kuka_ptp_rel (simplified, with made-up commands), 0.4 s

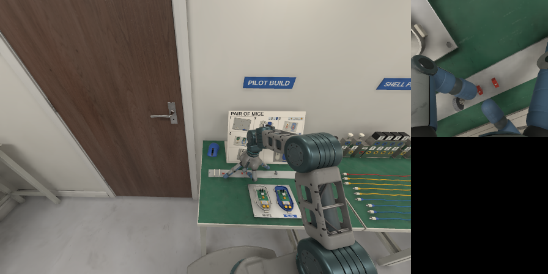R joints 86 -88 39 90 0 51 -3, 509 -149 6, 0 0 -100, 100 10 0, 16, tips 0 -18 128, 124 0 138, 0 17 128, -124 0 138. Torso joints 526. Base. Camera 24 150 707, 76 -11 -64, -15 -99 0

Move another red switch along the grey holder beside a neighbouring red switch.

PTP_REL {A1 -0.08, A2 0.07, A3 0.73, A4 0.28, A5 0.00, A6 -1.01, A7 0.01}
GRIP(16.2)
SET_ring({ring_x -1.7, ring_y 0.0, ring_z -1.5})
